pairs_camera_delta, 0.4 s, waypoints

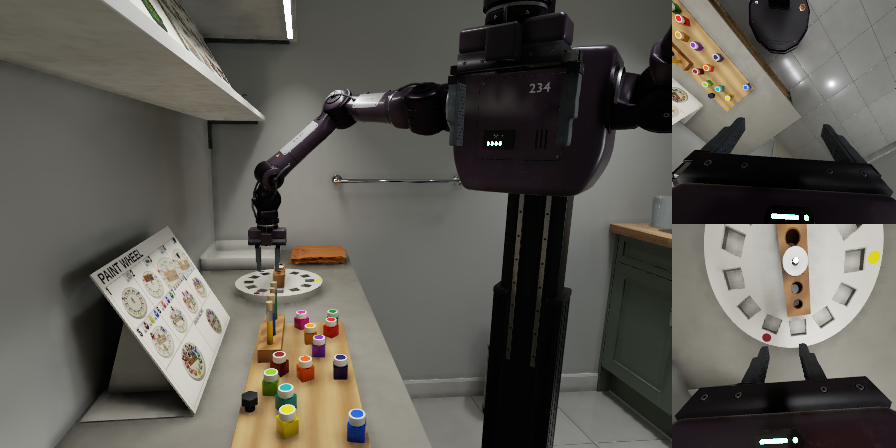R -208 132 1262, -1 98 18, 100 0 6, 42. L 199 -103 482, -1 98 18, 78 12 -61, 110. Base. Camera 470, 1 -98 -18

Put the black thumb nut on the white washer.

R: position x=-17 y=+28 z=-159 rotation rx=+0.0 ry=-19.5 rz=-4.0 | L: position x=+0 y=-1 z=+1 | base forward=+0 left=+0 turn_left=+0.0
